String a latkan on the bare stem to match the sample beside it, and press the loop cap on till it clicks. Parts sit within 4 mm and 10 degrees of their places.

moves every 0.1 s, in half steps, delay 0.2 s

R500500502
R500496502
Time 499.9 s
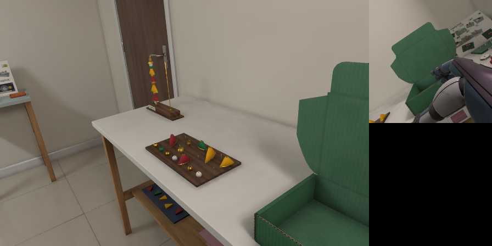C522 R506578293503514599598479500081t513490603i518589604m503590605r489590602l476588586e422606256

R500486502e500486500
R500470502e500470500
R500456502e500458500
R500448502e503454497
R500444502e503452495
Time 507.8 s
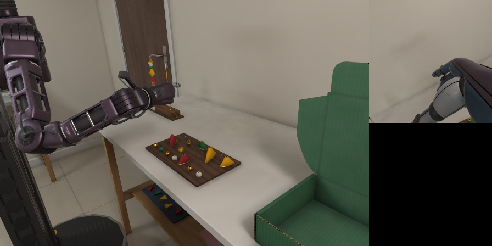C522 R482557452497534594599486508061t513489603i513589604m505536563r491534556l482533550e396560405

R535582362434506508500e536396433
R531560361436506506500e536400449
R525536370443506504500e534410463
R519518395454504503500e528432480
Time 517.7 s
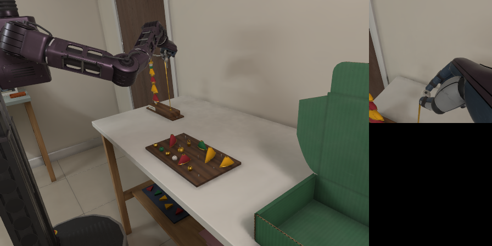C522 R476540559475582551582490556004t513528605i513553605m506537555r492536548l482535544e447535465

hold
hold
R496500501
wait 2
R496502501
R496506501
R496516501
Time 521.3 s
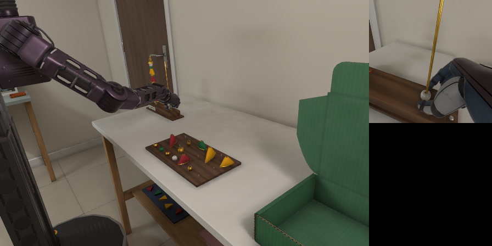C522 R474601560477582552582488556015t513521605i513559605m506537556r492535550l481534545e432557467

Rm500499503
Rr500500502l500500501
R500498498
R507494487m500500501l500500501
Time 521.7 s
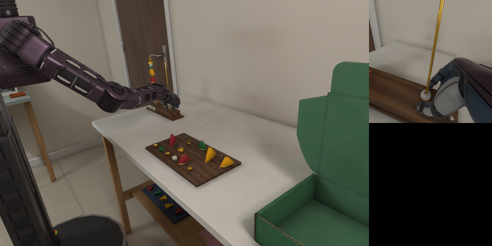C522 R474601560477582552582488556015t513520605i513559605m505537561r492534554l482533549e432557467

R518486471
R528478447
R533472428502502500500
R523472409501514502500
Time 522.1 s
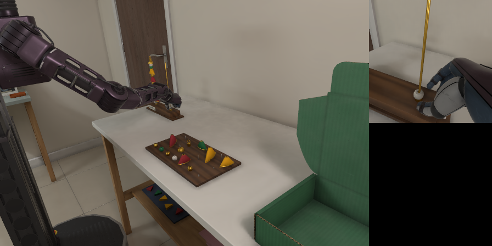C522 R477599556477582552582488556015t513520605i513559605m505536562r492534556l482533550e433556465

R510472397499526504500
R498474388499532504500
R492476386501534504500
R490478388500536506500
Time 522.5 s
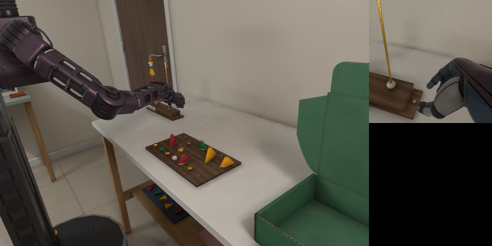C522 R481594537482582554588489546015t513520605i513559605m505537562r492534556l482533550e433556448

R492478386500536506500
R492478386499536506500
R492480388499536506500e460484413
R490480386499536504500
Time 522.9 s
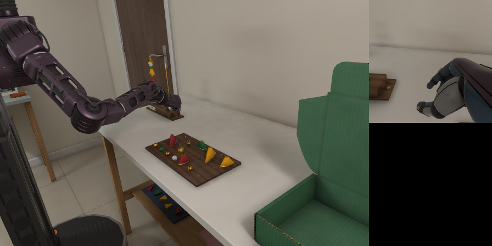C522 R480589514493581558597493523015t513520605i513559605m505537562r492534556l482533550e425558428

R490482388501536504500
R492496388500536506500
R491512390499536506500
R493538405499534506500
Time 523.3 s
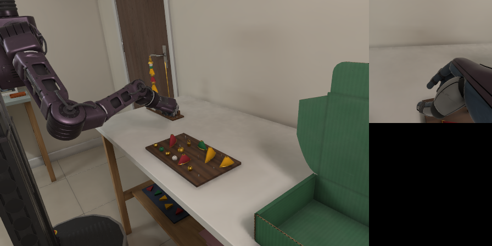C522 R479585491505581558600496498015t513520605i513559605m505537562r492534556l482533550e416555412

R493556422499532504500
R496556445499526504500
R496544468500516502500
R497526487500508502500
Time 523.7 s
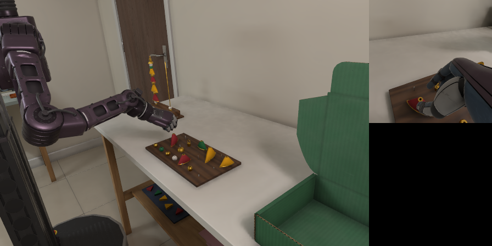C522 R478593472515582556597499476015t513520605i513559605m505537562r492534556l482533550e405553403

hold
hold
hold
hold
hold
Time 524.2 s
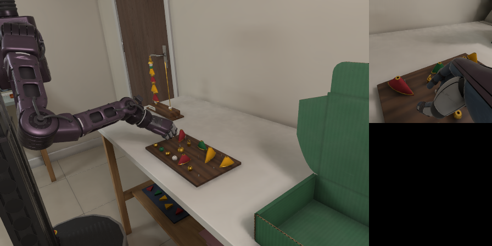C522 R478597469517582555596500470015t513520605i513559605m505537562r492534556l482533550e401556403

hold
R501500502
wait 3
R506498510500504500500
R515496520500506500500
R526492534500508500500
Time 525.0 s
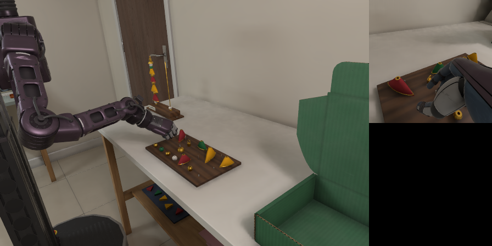C522 R478598470517582555595500470015t513520605i513559605m505537562r492534556l482533550e401556403

R531490539498508500500e529520540
R528490534498508500500e527516538
R518492525500506500500e518512527
R509496515e509508515
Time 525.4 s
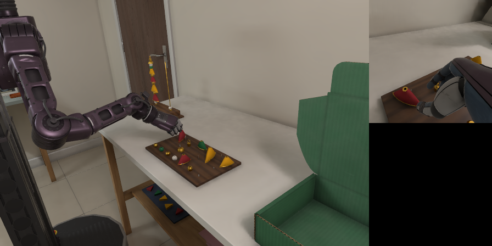C522 R483596476520582554594500465015t513520605i513559605m505537562r492534556l482533550e405560410

Re503502505
hold
hold
hold
R501508511
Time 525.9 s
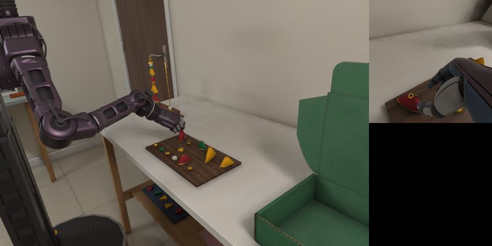C522 R485595478521582553593500463015t513520605i513559605m505537562r492534556l482533550e408562414

R506518518
R510528525
R510536527500502500500
R505534520
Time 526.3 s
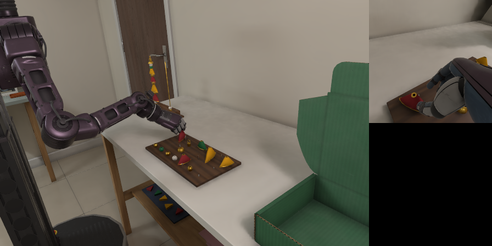C522 R486598480521582553593500463015t513520605i513559605m505537562r492534556l482533550e408563416

R501526513
R500514506
hold
hold
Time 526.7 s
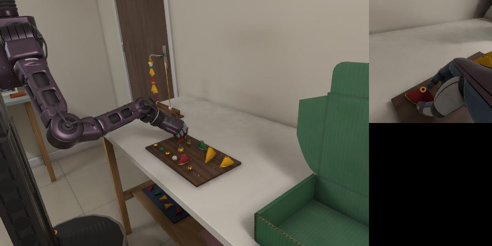C522 R488604484521582553593501462015t513520605i513559605m505537562r492534556l482533550e408566421

R498500501
hold
Rt500506500i500495500
hold
Ri500495500
Rt500505500i500495500
Rt499505500i500495500
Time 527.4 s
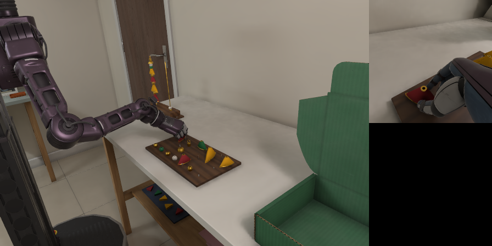C522 R488604484521582553593500462010t513524605i513555606m505537562r492534556l482533550e408567422

Rt500501499i500498499
Rt500506498i501494498m500500499r500500499
Rt501511496i502489496m500500497r500500497l500500498
Rt501514495i502487495
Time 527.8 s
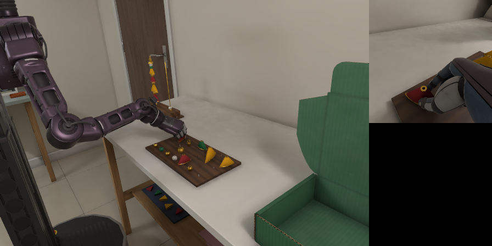C522 R488604484521582553593500462006t513526605i513553606m505537562r492534556l482533550e408567422

Rm500500497l501500498
Rm500500497r500500498l501501498
Ri502488496r500500498
Rm500500497r500500498l500500498
Rt502513496r500500498l500500498
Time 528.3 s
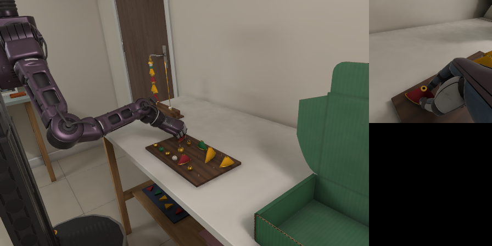C522 R488605484521582553593500462004t513527604i513551605m506537558r492534552l483534547e408567422

hold
R500496502m500500498r500500498l500500498
R500480500
R500458502
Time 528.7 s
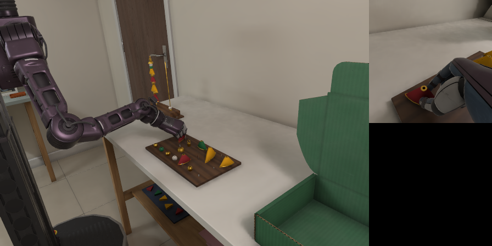C522 R488604484521582553593500462004t513527604i513551605m506537556r492534550l482534545e408567422

R498432508m500501498r499501499l500501499e522482487
R499414518500498498500e530478489
R497408536501488494500
R497410553502476490500
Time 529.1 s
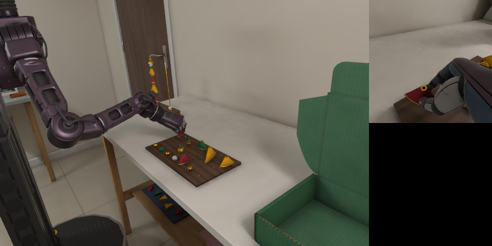C522 R488597484521582553593500462004t513527604i513551605m506537554r492534548l482534543e410565420

R495418569505466487500i502487496r500501499
R497426578506464485500
R496430581506462485500
R495432583506462485500
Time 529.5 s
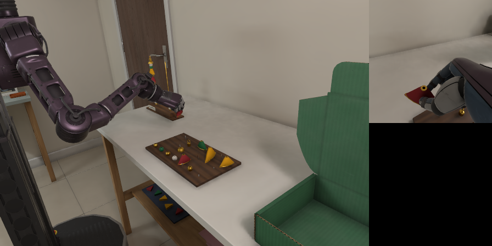C522 R487579494519580558597495476005t513527604i513552605m506538553r491535548l482535543e417561421

R495432583505462487500
R497432586505464489500
R498428588499466496500
R497426592495466505500
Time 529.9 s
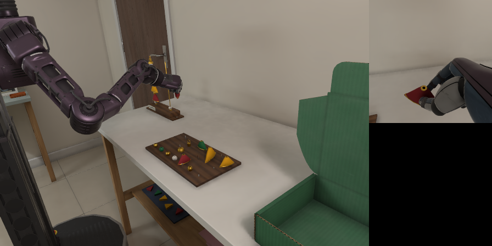C522 R486565511510576564599486501005t513527604i513551605m506538552r492535547l482535543e425557427

R496422594492468508500
R496422596489468510500
R494424596489468510500
R490428596490468508500e546426592
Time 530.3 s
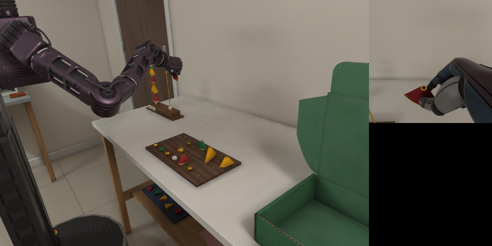C522 R486549531492578562595488527005t513527604i513551605m506538552r492535547l482535543e441546445

R480444594492470508500e535424579
R471462588492472508500e522436574
R468482568494480507500e507462560
R473496549495486503500
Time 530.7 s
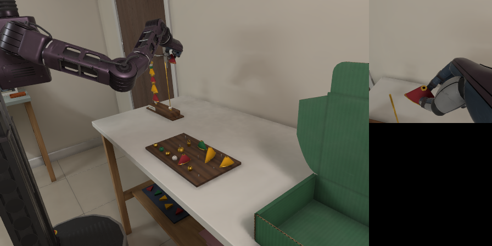C522 R484537548476581554589495546005t513527604i513551605m506538552r492535547l482535543e448535459

R483500525
hold
hold
hold
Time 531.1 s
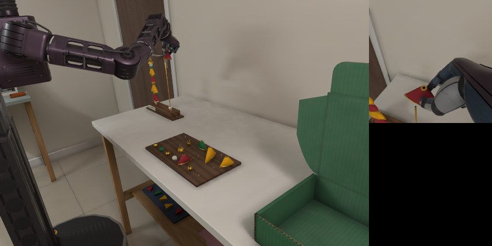C522 R479535559468582547583500556005t513527604i513551605m506538552r492535547l482535543e448529469

hold
hold
R496498501
R494498500
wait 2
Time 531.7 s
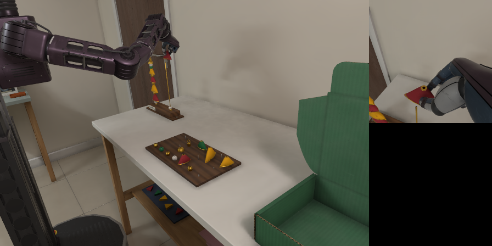C522 R479535559468582548583500556005t513527604i513551605m506538552r492535547l482535543e448530469

hold
R485500502502500499500
R474502504503502497500
R476506504503502497500t500512496r500501500
R487512503
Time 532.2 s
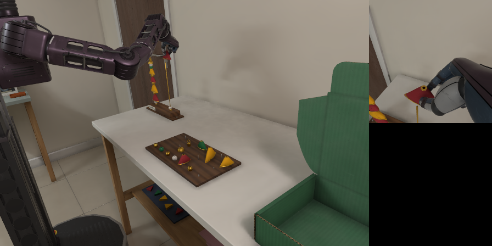C522 R478535559468582548583499556005t513527604i513551605m506538552r492535547l482535543e448530468

hold
hold
hold
hold
